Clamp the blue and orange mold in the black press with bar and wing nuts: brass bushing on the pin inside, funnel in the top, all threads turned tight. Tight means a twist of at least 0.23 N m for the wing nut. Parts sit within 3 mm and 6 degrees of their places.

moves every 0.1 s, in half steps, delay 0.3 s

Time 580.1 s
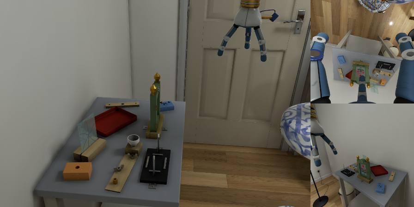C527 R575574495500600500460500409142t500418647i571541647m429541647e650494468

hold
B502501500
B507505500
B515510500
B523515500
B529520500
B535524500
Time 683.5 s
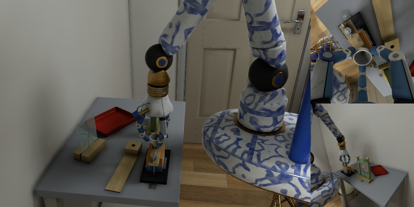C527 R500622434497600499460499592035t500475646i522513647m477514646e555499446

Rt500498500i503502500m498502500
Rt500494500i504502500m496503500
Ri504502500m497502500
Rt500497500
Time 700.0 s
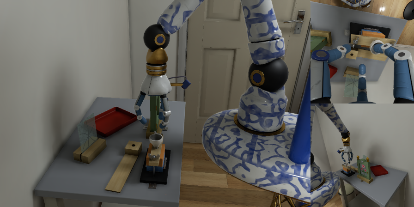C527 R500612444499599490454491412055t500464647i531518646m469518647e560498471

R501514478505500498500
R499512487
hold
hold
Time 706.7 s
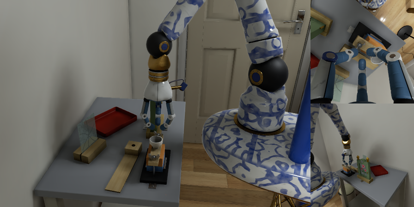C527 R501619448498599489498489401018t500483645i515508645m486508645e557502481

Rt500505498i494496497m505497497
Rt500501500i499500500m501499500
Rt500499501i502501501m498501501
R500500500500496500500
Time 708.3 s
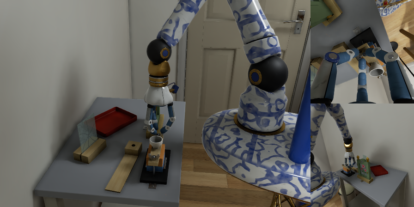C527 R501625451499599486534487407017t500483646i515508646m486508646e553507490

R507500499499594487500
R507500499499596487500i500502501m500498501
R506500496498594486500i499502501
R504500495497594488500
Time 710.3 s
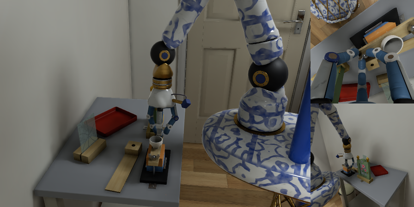C527 R504626449499599486409493460019t500483647i514510647m484508647e554500472

R494472499499454506500m500502500e518498508
R492482499500432509500i501497500e506504520
R490494498501418512500
R490502498501410512500
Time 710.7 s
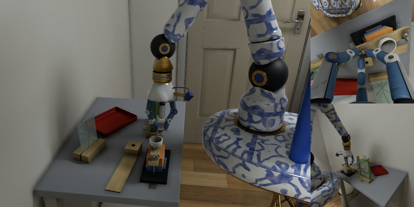C527 R503620449498599486418491443017t500483647i514511647m486506646e558499471

R491508496501410512500
R493508497501420512500
R493508497500434509500
R495506498499454506500
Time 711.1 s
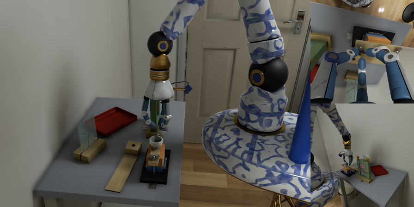C527 R501619449499599486465487407017t500483647i514508646m485508646e558500476

R496506500500472504500
R500502500501486503500
hold
R500500500
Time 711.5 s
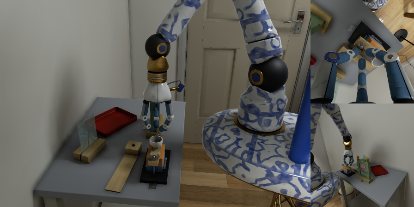C527 R500620448499599486507486401017t500483647i514508646m485508646e555503482

hold
R500502500
R500508500
R501516498
R497520497500504500500
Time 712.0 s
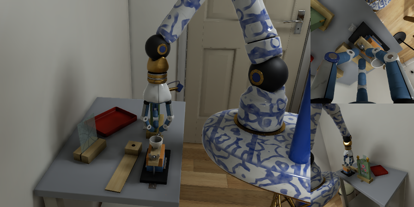C527 R500621448499599486511486402017t500483647i514508646m485508646e555503483

R497518497500508500500
R497514497499520497500
R497510501498536495500
R498504505500568491500
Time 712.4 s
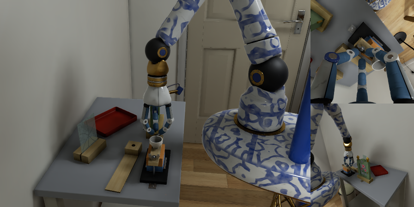C527 R500624448499599486510486401017t500483647i514508646m485508646e553504483

R498502510499600487500
R498502510498616484500i499500500
R500502511498618484500
R504502511498618484500i497501499
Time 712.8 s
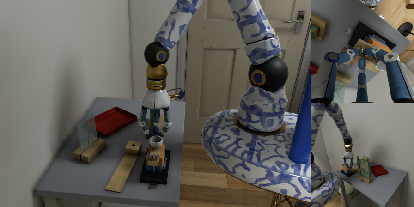C527 R499626448499599486482486403018t500483647i516509647m485508646e551504481

R506502507498616484500i494501498
R508502508498612484500t500499500
R508500506498608484500i493501498
R507500503499598487500i491502498
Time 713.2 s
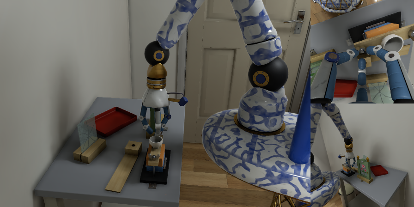C527 R499626450498599486414491449020t500483647i519508647m485508646e551502473

R506500501499588487500i489502498
R507500499499578488500i488502498
R505500498499572488500i487502498
R505500498500564489500i487502498
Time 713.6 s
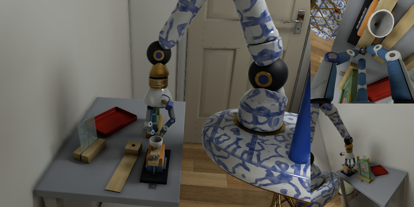C527 R501626452498599486403502523021t500483647i521507647m485508646e552500468

R505500498500556491500i486503497
R504500495499552493500i484502497
R502500495499546493500i483503496
R500500496499534493500i482503495
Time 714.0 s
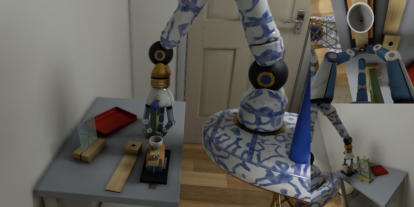C527 R502626452498599486427508568022t500483647i522506648m485508646e553500465

R497500497498522495500i480503495
R497500497500518496500i479503494
R497500497500518496500i478504494
R497500497500516496500i477504493
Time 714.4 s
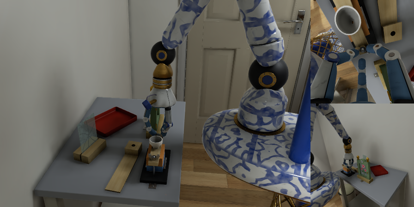C527 R504626451498599486451511587022t500483647i522505648m485508646e554499463

R497500497497516497500i475504493
R497500497499518497500i474504492
R497500497499518497500i473504492
R497500497500516496500t500499500i473505491
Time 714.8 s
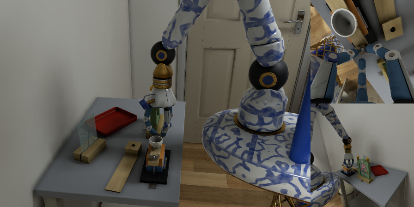C527 R504626451499599487461512591022t500483647i522506648m485508646e554499462

R502502501498516495500i475505491
R504502502499516497500
R503500499499518497500
R503500499500528496500
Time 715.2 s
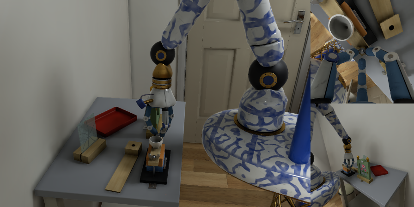C527 R503626451498599487471512595018t500483647i515508647m485508646e554499461

R503502499499538493500i475504490
R503502499498536495500
R500500500500498500500i471505489
Ri471505488
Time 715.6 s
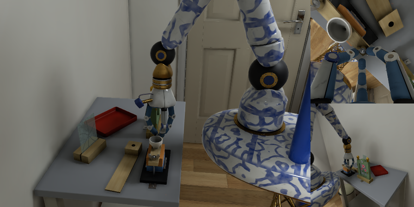C527 R504626450499599487484513598020t500483647i518508648m485508646e554499461

Ri470504488
Rt500498500
Ri471503487
Ri470503487
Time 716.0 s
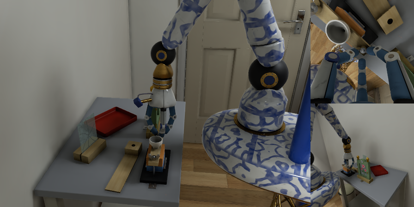C527 R504626450499599487489513599020t500484646i518509648m485508646e554499460

R501500503500490500500t500498501
R501500503500470504500i470503486
R502496501499452506500i470503486
R504492502499444506500i471502486
R506482501500456504500i473500486
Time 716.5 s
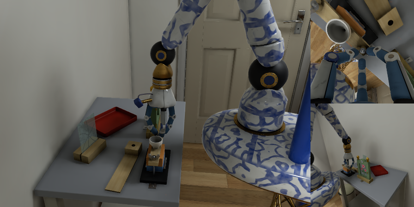C527 R504626450499599487482513598019t500483646i516509647m485508646e554499460

R506468501501474503500i475500486
R505458494504474502500t500499500i477496486
R504460482507458503500t500501499i483492488
R495472467508434506500i513494506m501501500
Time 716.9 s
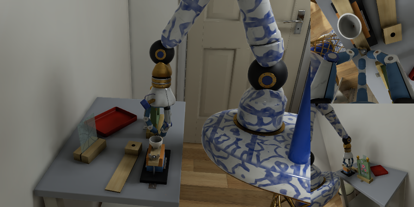C527 R503624450499599486451511586020t500482647i510516647m485508646e555499462

R493482457510414507500t500501500i519494509
R494490454511402505500i519497508
R494496449512400503500i513500505
R494498449512398503500
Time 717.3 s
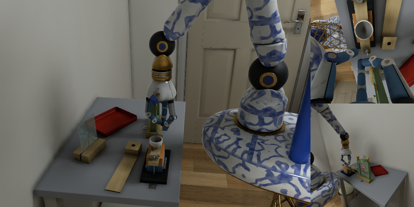C527 R503617445500600491423505563014t500483646i497510639m484508647e560497459

R494500449511398500500
R496502450510396498500i502500501
R493504451511398496500
R493508451510400493500
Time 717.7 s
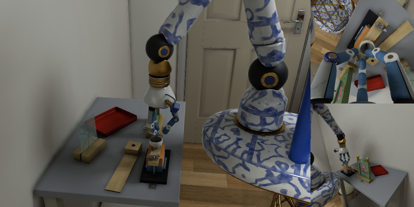C527 R502616435500600500400500495018t500483647i513509646m485509646e558497456

R494512449510400491500
R494516456509410491500
R497516463508422492500
R499514473505444494500
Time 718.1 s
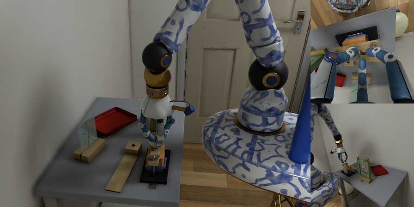C527 R501617425501600508429507429018t500482647i515508646m485509646e551500455

R499510482502464495500
R500506491502482496500
hold
R500500500500498500500
